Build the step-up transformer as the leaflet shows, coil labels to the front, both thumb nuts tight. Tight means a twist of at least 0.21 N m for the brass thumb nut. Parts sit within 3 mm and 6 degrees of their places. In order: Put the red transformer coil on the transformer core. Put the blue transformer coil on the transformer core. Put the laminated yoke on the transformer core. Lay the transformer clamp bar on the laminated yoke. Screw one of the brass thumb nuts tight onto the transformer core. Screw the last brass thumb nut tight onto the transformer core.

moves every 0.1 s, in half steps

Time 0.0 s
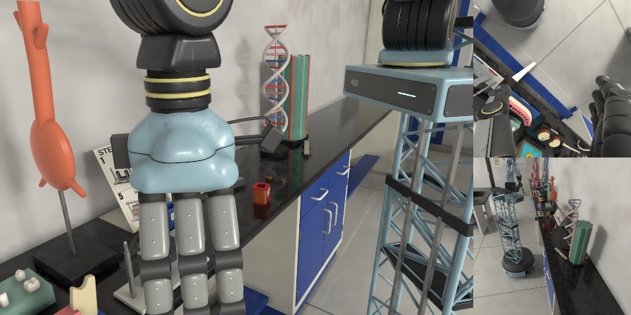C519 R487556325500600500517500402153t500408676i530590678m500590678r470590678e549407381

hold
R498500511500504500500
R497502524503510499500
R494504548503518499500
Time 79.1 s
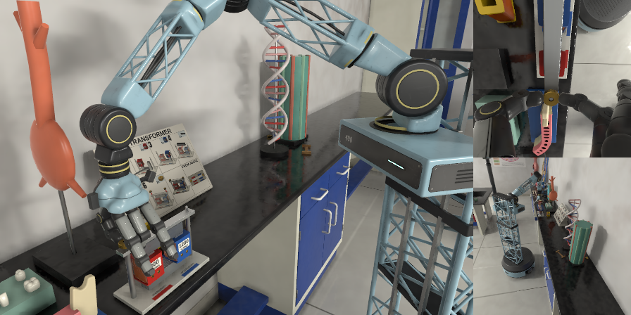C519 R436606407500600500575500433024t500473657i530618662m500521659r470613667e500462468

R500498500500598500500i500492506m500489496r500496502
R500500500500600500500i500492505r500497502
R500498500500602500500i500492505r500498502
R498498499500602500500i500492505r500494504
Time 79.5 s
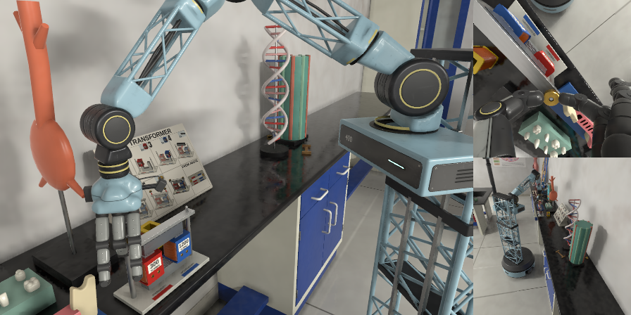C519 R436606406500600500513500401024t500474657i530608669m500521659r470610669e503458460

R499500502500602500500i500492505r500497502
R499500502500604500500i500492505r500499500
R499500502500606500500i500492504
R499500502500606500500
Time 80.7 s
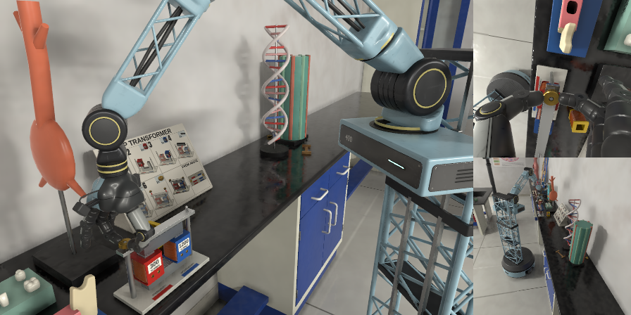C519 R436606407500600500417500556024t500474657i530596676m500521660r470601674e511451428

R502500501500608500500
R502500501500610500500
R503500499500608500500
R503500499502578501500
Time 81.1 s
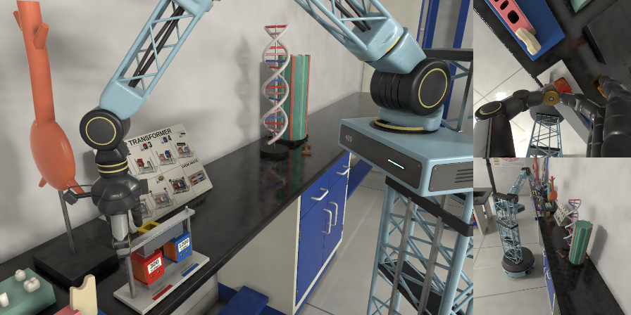C519 R436606407500600500481500598024t500474657i530596676m500521660r470601674e514452417

R501500498502536501500
hold
hold
R500500500t500506498i500499500m500490495r500506497
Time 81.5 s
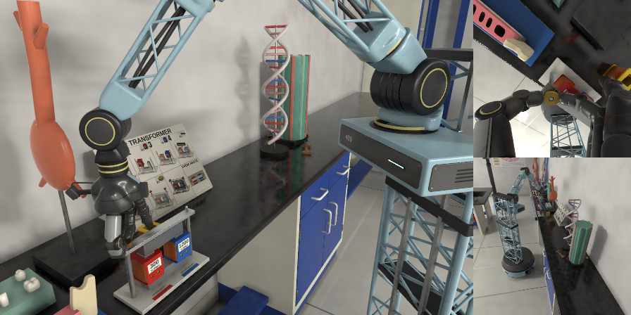C519 R436606407500600500497500600024t500474657i530596676m500521660r470601674e515452414

R500500500500496500500t500503499m500495498r500503498
R500500500500492500500t500499500i500501500m500499500r500499500e496498514
R500500500500484500500i500501500m500501500r500496502e497496517
R500500500500462500500t500499500r500499501
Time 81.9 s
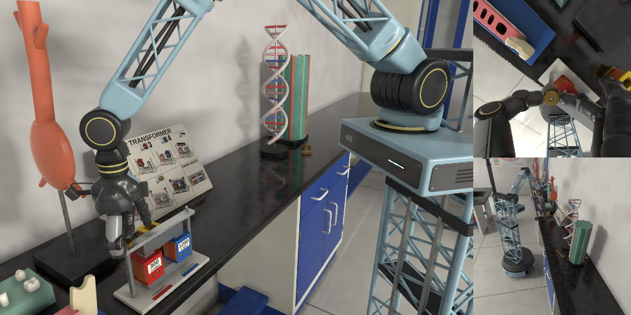C519 R436606407500600500491500600026t500473658i530596676m500522660r470602674e514452416

R500500500500438500500t500499500m500501500
R499500502500414500500t500498500i500505497m500503500r500504498
R500500500500398500500t500495500i500509495m500506500r500506496
R500498500500390500500t500495501i500517490m500507500r500509494
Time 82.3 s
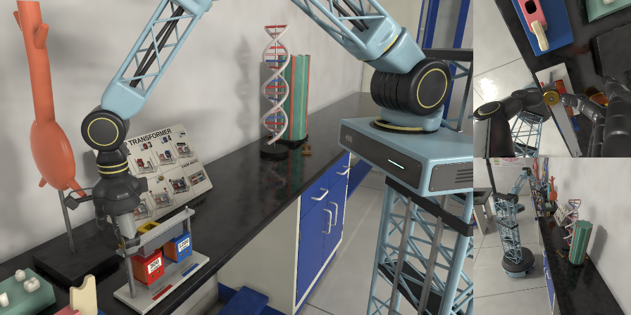C519 R436606407500600501439499580031t500471657i530600674m500525660r470605672e512451423

R500498500500388500500i500516490m500504500r500514490
R499500502500388500500t500500501i500515490m500501500r500511492
R500500500500390500500t500501500i500512491r500506495
R500500500500390500500i500509493r500506495
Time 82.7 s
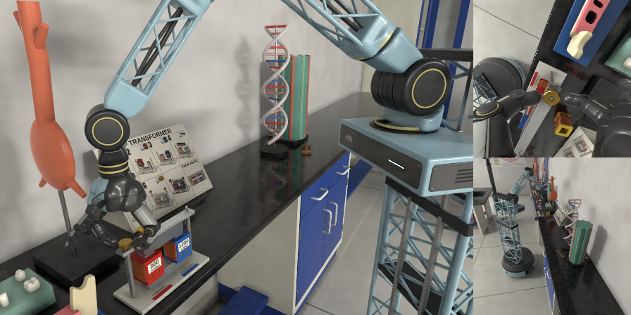C519 R436606407499600500401499512037t500469658i530619662m500529660r470616664e509451434

R501500498500390500500r500508493
R500500500501390498500
R500500500501392498500i500501499e484514560
R500500500501394498500
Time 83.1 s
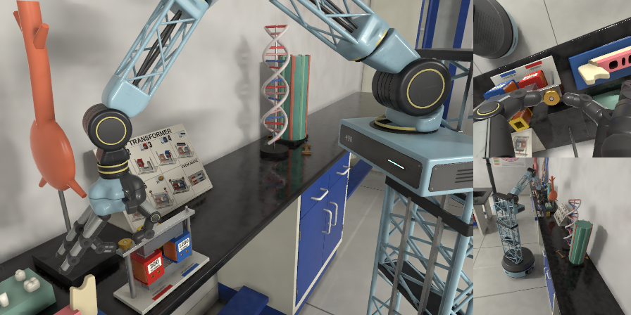C519 R436606406500600501421500438037t500469658i530624657m500529660r470624658e506453445

R502500501500394500500r500501499
R503500499500394500500
R503500499500396500500
R502500501501398498500
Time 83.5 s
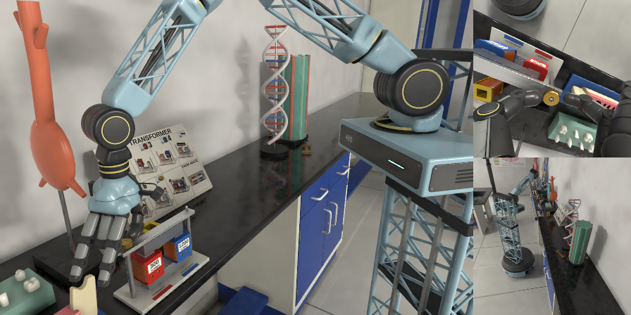C519 R436606406499600500485500401037t500469658i530624657m500529660r470625657e504456456

R502500501501400498500
R500500500500400500500
R502500501500400500500
R502502501500400500500e486530553
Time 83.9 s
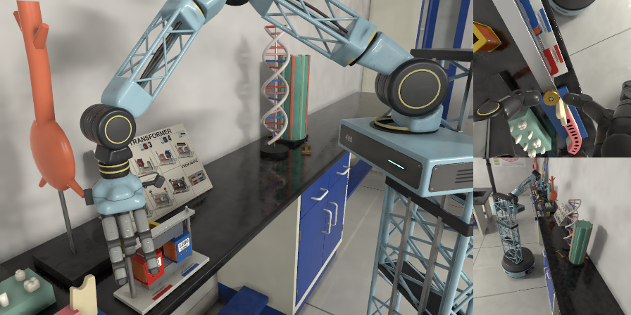C519 R436606407500600500554501416037t500469658i530625657m500529660r470625657e501460465

R500500500500400500500
R500502500500402500500
R500500500500406500500
R502500501500408500500
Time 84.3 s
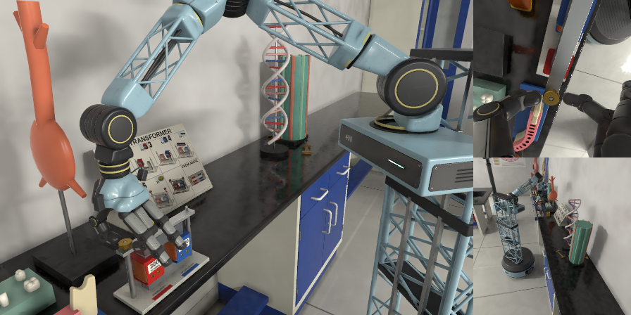C519 R436606407500600500596500471037t500469658i530625657m500529660r470625657e499466474

R500498500500434500500
R502500501500470500500
R501500498500494500500
hold
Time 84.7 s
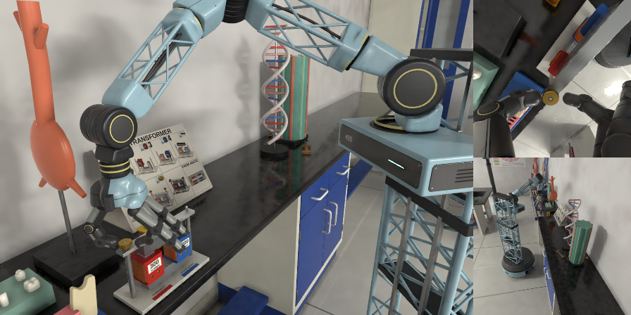C519 R437606407500600500600500501037t500469658i530625657m500529660r470625657e498469478

Rm500499500
R499500502t500504500m500496500
Rt500505500m500495500
Rm500495500
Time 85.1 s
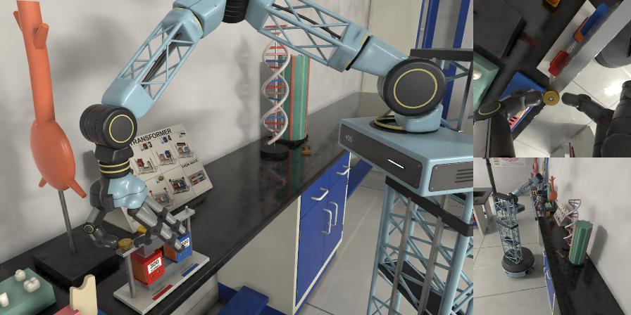C519 R436606407500600500600500500031t500472658i530625657m500526660r470625657e498469478

R500500500500502500500t500499500m500495500
R500500500500516500500m500495500
R500500500500534500500m500495500
R501500498500560500500t500502499i500499501m500497498r500499501e508472460
